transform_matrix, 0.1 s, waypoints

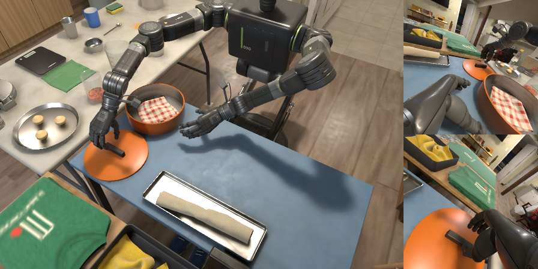R 760 -262 842, 0 0 -100, 100 1 0, 40, tips 15 19 124, 21 74 125, 4 74 125, -13 75 122, -28 77 109. L 500 -84 829, 0 -84 -54, -100 0 0, 96, tips 15 12 123, 21 -104 125, 4 -106 126, -13 -106 122, -28 -105 102. Base. Camera 1166 395 1691, -55 -35 -76, -54 84 0
right matrix: -0.011 1.000 0.003 0.760 1.000 0.011 0.002 -0.262 0.002 0.003 -1.000 0.842; gripper: 0.040; thumb: 0.015 0.019 0.124; index: 0.021 0.074 0.125; middle: 0.004 0.074 0.125; ring: -0.013 0.075 0.122; little: -0.028 0.077 0.109
left matrix: -0.002 -1.000 0.003 0.500 -0.542 -0.001 -0.840 -0.084 0.840 -0.003 -0.542 0.829; gripper: 0.096; thumb: 0.015 0.012 0.123; index: 0.021 -0.104 0.125; middle: 0.004 -0.106 0.126; ring: -0.013 -0.106 0.122; little: -0.028 -0.105 0.102
base: 0.000 0.000 0.000

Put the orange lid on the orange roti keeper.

right matrix: -0.011 1.000 0.003 0.760 1.000 0.011 0.002 -0.262 0.002 0.003 -1.000 0.822; index: 0.021 0.074 0.126
left matrix: -0.003 -1.000 0.003 0.500 -0.549 -0.001 -0.836 -0.084 0.836 -0.004 -0.549 0.829; index: 0.021 -0.106 0.125; middle: 0.004 -0.107 0.126; ring: -0.012 -0.106 0.122; little: -0.028 -0.104 0.103
